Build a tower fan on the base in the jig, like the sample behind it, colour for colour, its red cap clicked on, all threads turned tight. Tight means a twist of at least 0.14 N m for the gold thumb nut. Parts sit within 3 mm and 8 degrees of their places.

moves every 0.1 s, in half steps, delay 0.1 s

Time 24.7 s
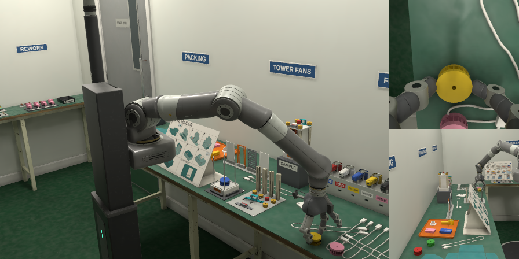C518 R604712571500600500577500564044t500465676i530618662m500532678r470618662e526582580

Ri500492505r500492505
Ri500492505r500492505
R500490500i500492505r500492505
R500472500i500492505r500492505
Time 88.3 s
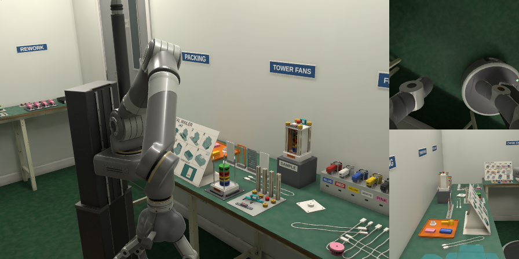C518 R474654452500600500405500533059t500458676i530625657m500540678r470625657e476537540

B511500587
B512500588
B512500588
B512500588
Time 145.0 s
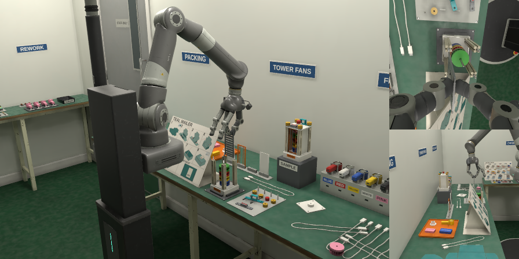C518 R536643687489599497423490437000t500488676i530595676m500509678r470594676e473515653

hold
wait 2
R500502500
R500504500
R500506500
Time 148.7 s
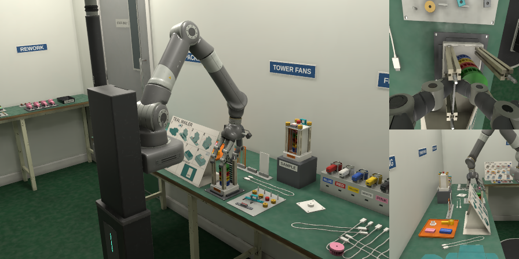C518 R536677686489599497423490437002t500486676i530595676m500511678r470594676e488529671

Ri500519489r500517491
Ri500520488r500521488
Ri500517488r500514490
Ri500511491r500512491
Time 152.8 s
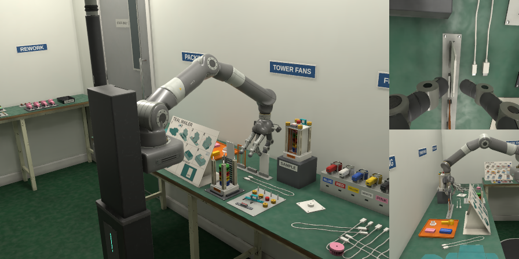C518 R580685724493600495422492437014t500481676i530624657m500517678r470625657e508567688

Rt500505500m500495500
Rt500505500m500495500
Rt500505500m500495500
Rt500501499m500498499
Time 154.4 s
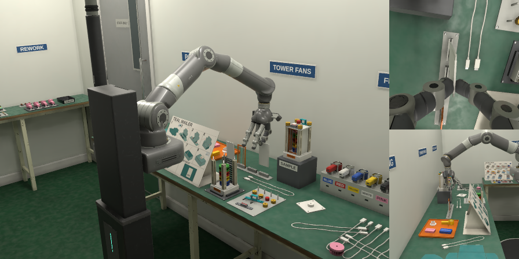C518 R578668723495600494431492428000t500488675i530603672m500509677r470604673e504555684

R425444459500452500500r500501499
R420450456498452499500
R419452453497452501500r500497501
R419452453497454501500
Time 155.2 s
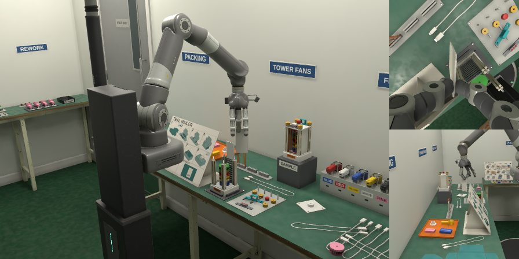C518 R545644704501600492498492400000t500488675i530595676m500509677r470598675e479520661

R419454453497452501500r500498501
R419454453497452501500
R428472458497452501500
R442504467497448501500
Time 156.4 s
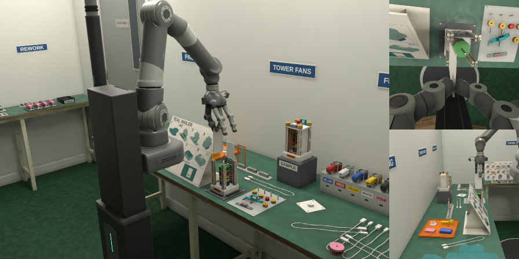C518 R518638688505600493563492423000t500488675i530595676m500509677r470596676e463507636

R501516498501500496500
R501522498501500498500
R500524500
R500520500
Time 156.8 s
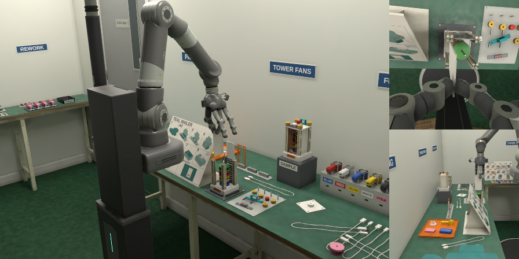C518 R518642688506600494562491422000t500488675i530595676m500509677r470596676e464508637

R500512500
R498506499
hold
R500500500
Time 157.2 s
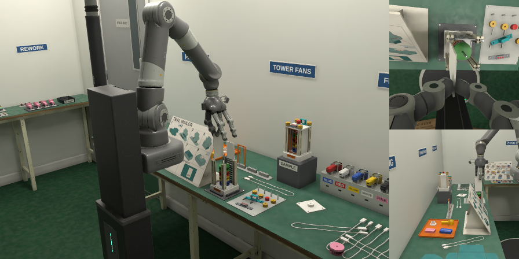C518 R518644688506600494562491422000t500488675i530595676m500509677r470596676e465508639

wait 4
R502502501
R502504501
R500506500
R498508499
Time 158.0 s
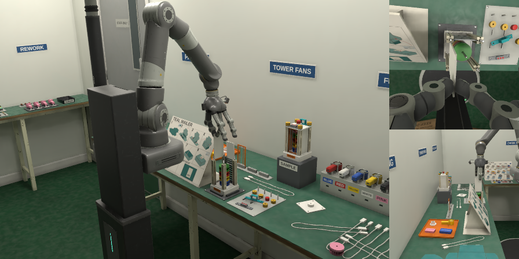C518 R518645688506600494562491422000t500488675i530595676m500509677r470596676e465509640

R500510500
R500510500
R500508500
R500506500
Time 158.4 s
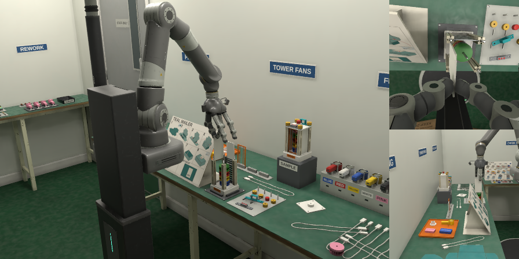C518 R518647689506600494562491422000t500488675i530595676m500509677r470596676e466509641

R500504500
hold
hold
hold
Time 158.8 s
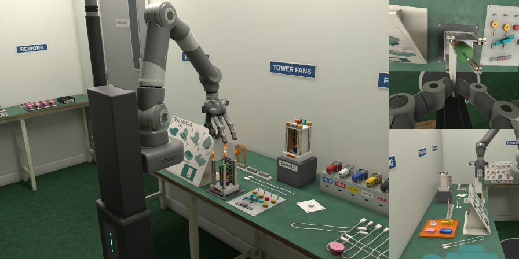C518 R518648689506600494562491422000t500488675i530595676m500509677r470596676e466509642

R501512498
R501526498
R500540500
R499550502
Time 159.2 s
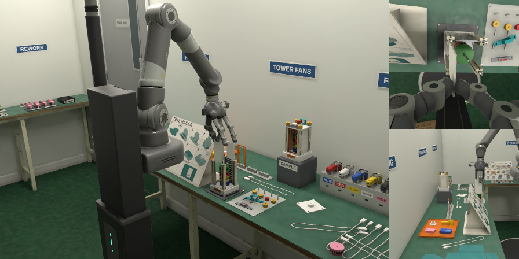C518 R518652688506600494562491422000t500488675i530595676m500509677r470596676e467510644

R500556500
R500558500
R500558500
R501556498
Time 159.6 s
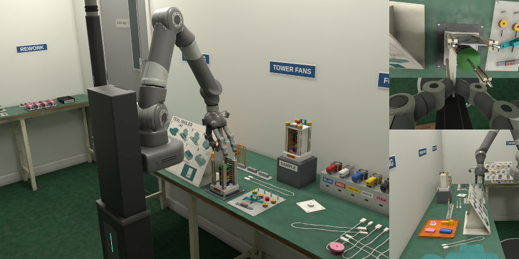C518 R518665689506600494562491422000t500488675i530595676m500509677r470596676e472514653

R501552498
R498546499
R498534499
R500520500
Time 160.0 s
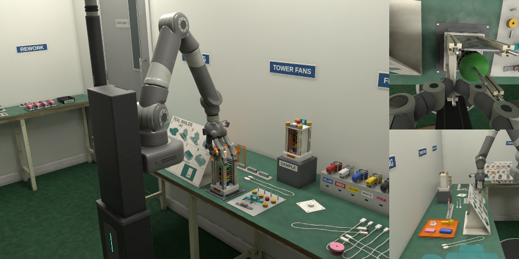C518 R518676688506600494562491422000t500488675i530595676m500509677r470596676e477520661

R500508500
hold
hold
Rt500505498m500492497
Rt500502499m500497499
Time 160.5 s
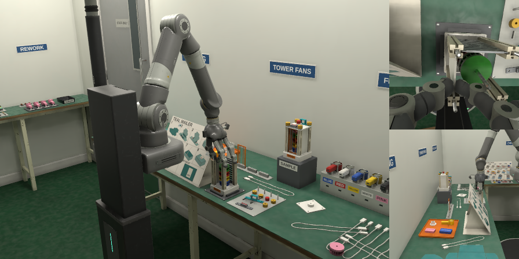C518 R518677689506600494562491422000t500488675i530595676m500510678r470596676e478521663

Rt500499500m500501500
Rt500498500m500502500
Rt500496500m500503500
Rt500496500m500504500
Ri500505498m500504500r500505497
Rt500497500i500515492r500516491
Ri500517491m500502500r500517490
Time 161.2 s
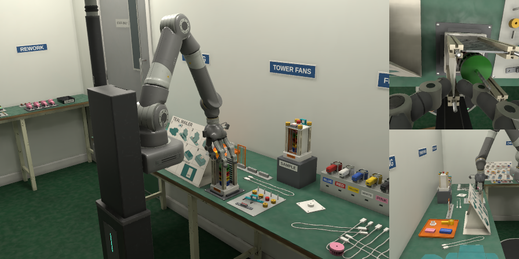C518 R518677689506600494562491422007t500484675i530596675m500514678r470596676e478521663

Ri500516490r500516490
Ri500514490r500515489
Ri500512491r500511491
Ri500509493r500507494
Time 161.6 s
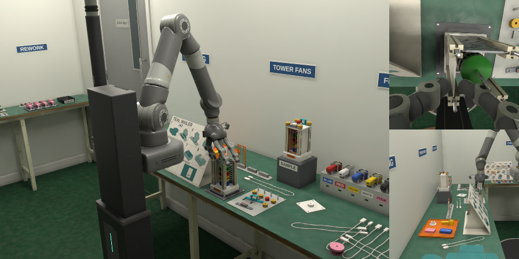C518 R518677689506600494562491422011t500482675i530613666m500516678r470614665e478521663

hold
Rr500502498
R501496498t500498500i500501499m500502500
R501480498
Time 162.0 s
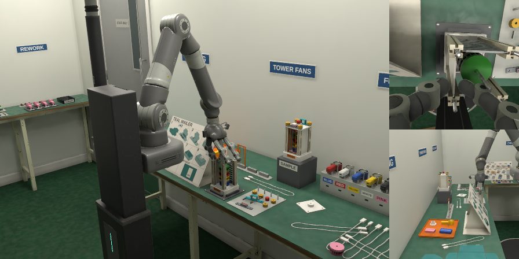C518 R518677689506600494562491422011t500482675i530624658m500516678r470624658e478521663

R500458500
R500434500500494500500
R500418500500486500500
R499406502500476500500
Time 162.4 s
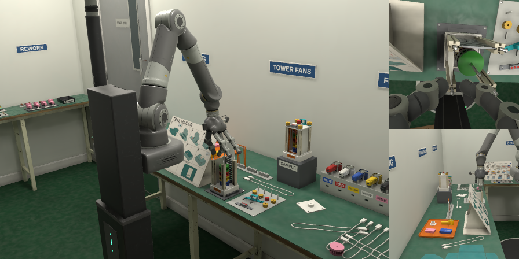C518 R518669688507600494564491423014t500480675i530624657m500518678r470624657e474516657

R501398504500468500500
R504404514497464501500
R509416524497464501500
R512436540497464501500
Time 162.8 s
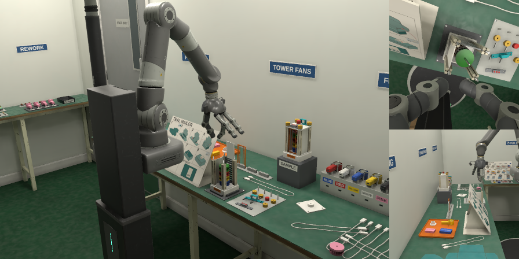C518 R519645690508600496581491442015t500480675i530624657m500518678r470624657e466509641

R512452551499462502500
R516472563500462500500
R519490574500462500500
R521510587499464502500
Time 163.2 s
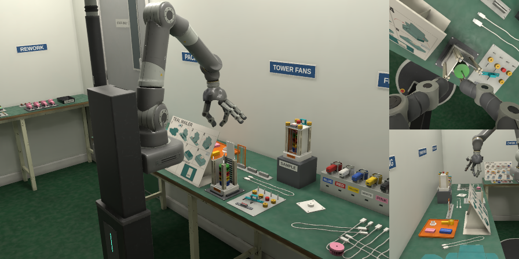C518 R522636702509600498594491468015t500480675i530624657m500518678r470624657e465509640

R524526595500464500500
R526536598500466500500
R526538598500466500500
R526538598503468499500
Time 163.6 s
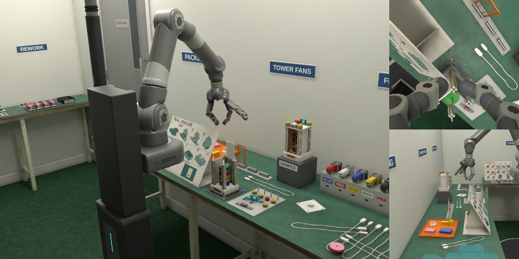C518 R527641724508600499600492495015t500480675i530624657m500518678r470624657e473516656

R526540598503468499500
R526540596503466499500
R524542595503466499500
R523546593503464499500
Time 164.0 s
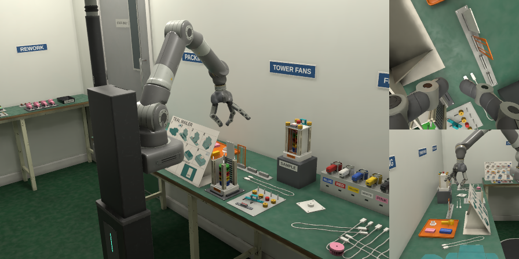C518 R533650745508600501598492521015t500480675i530624657m500518678r470624657e482527671

R523552586503464499500
R521558575503464499500
R518564565503466499500
R514572551503468499500
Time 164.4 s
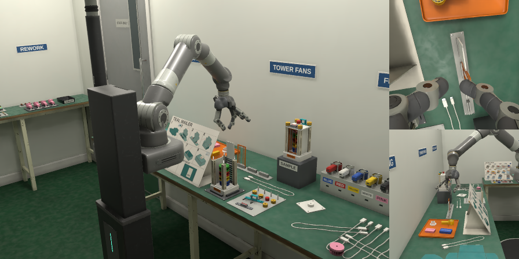C518 R537662763507600503588492547015t500480675i530624657m500518678r470624657e490543684

R511576536503472499500
R506560519503482499500
R504538506503490499500
R502516501503494499500
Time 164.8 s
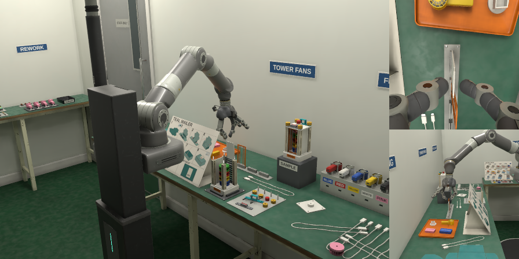C518 R539676770506600504578492562015t500480675i530624657m500518678r470624657e495557691

hold
R500500500
hold
hold
R503508499
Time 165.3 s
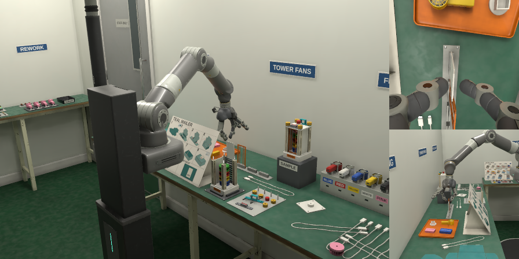C518 R539678770507600506577491563015t500480675i530624657m500518678r470624657e496558691

R503518499
R503528499
R502528501
R500524500
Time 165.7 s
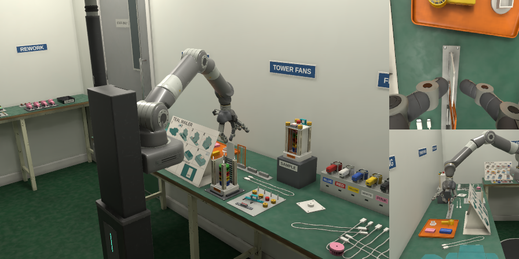C518 R539681770507600505577491563015t500480675i530624657m500518678r470624657e497560692

R500516500
R500508500
hold
hold
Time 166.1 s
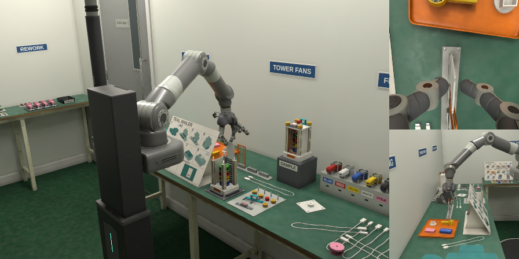C518 R539685770507600505577491563015t500480675i530624657m500518678r470624657e497562693

hold
Rt500504500m500495500
hold
Rm500495500
Rt500504500m500495500
Rt500504500m500495500
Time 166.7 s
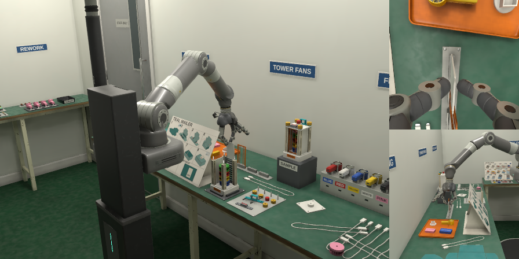C518 R539685770507600506577491563007t500483675i530624657m500514678r470624657e497562693

Rt500504500m500495500
Rt500504501m500496500
Rt500501500m500497499
Rt500503498i500497503m500493496r500497503
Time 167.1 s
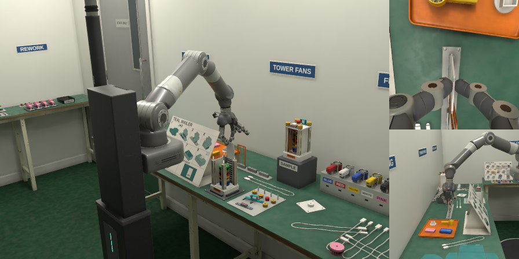C518 R539685770507600506577491563000t500487676i530624657m500510679r470624657e497562693

Rt500505497i500493506m500489495r500494505
Rt500506497i500493506m500489495r500493506
Rt500507497i500492506m500489495r500492506
Ri500492506r500492506
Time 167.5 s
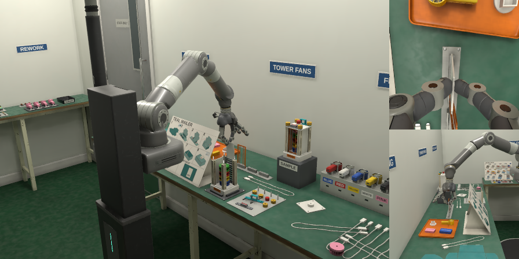C518 R539685770507600506577491563000t500487675i530619662m500508678r470619661e497562693

Ri500492506r500492506
Ri500492505r500492505
R500488500i500492505r500492505
R500472500i500492505r500492505
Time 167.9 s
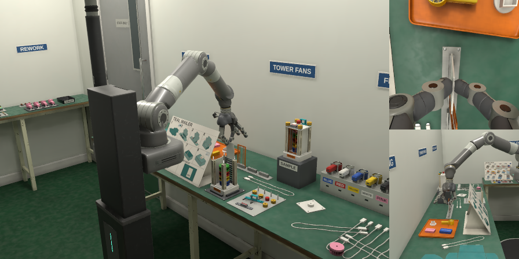C518 R539685770507600506577491563000t500487675i530610669m500508678r470610668e497562693

R500452500500498500500i500492505r500492505e503474484
R501438498500494500500r500492504e503466480
R501422496499484502500
R499404497499472502500i500499500r500496502
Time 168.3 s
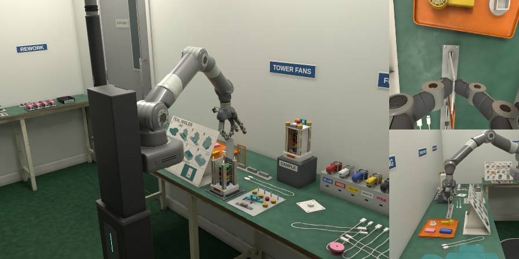C518 R540676770507600506576491565000t500487675i530600674m500508678r470600674e497556690

R501396492500466500500r500497501
R498402482500464500500
R498412470498462499500i500497501
R497424459497462501500
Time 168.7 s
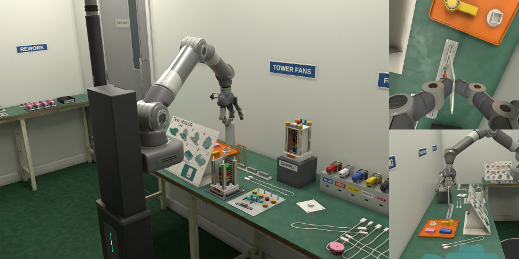C518 R539654768505600508558491581000t500487675i530599675m500508678r470595676e496545682

R496436444499462502500
R494450432499462502500i500497501
R492462419499464502500
R491474408497464501500
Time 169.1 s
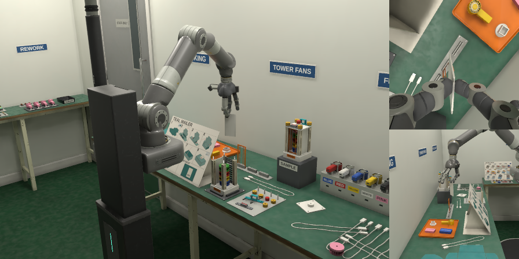C518 R538641759503600509535491593000t500487675i530596676m500508678r470595676e495532669

R492484400498464499500
R490492393499464502500
R489498390499466502500
R489500390497466501500
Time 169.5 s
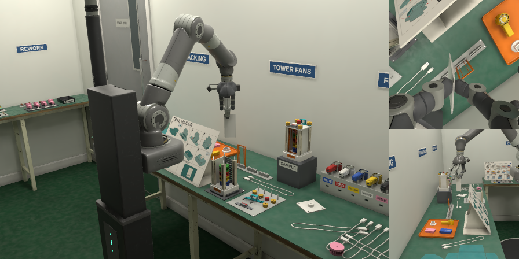C518 R536635735500600509503491599000t500487675i530594676m500508678r470595676e492521652

R489498390497466501500
R489498390497466501500
R491498391499464502500
R490498395499464502500
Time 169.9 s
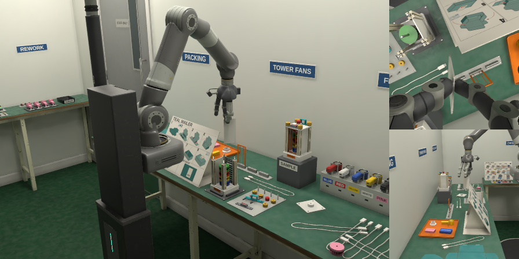C518 R534635714498600509480491598000t500487675i530594676m500508678r470595676e485513637

R490500399497464501500
R491502410497464501500
R494506420497466501500
R494508426499474502500
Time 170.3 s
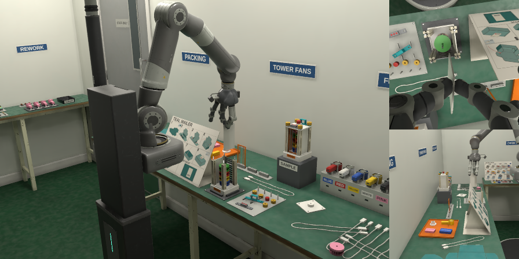C518 R531635688496600508451491586000t500487675i530594676m500508678r470595676e476508628

R495510441500482500500
R497514461498490499500
R499512478497494501500
R501506492
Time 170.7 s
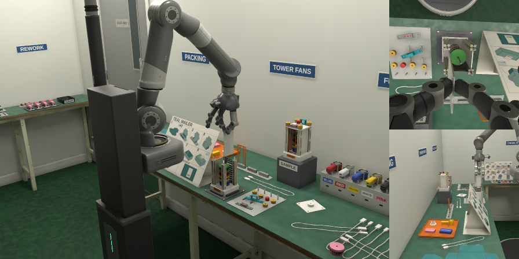C518 R530637675495600507438491578000t500487675i530594676m500508678r470595676e472507624

hold
hold
hold
R499504502501502496500
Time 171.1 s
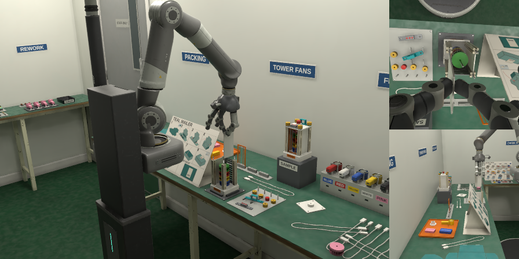C518 R530638674494600507437491577000t500487675i530594676m500508678r470595676e472507624

R497510501
R497520501503502497500
R499526502
R500524500500500500500
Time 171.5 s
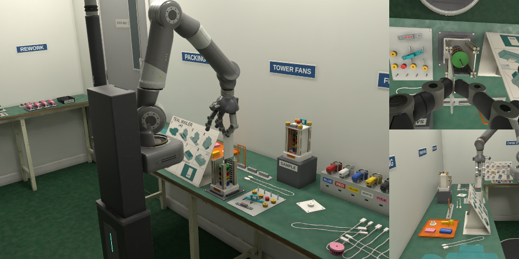C518 R529641675496600508438491578000t500487675i530594676m500508678r470595676e472507624

R500514500
R500506500
hold
hold
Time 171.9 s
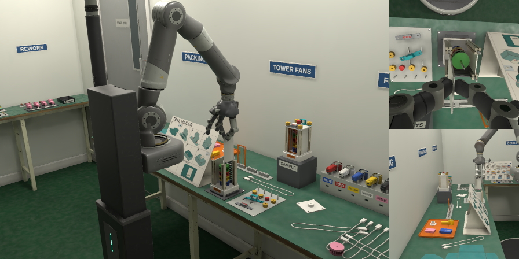C518 R529644675496600508438491578000t500487675i530594676m500508678r470595676e475508625

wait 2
R502500501
R502502501
R500504500
R500504500
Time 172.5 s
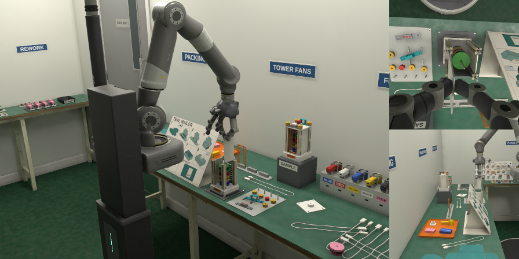C518 R530644675496600508438491578000t500487675i530594676m500508678r470595676e476508625

R500506500
R500508500
R500510500
R500510500
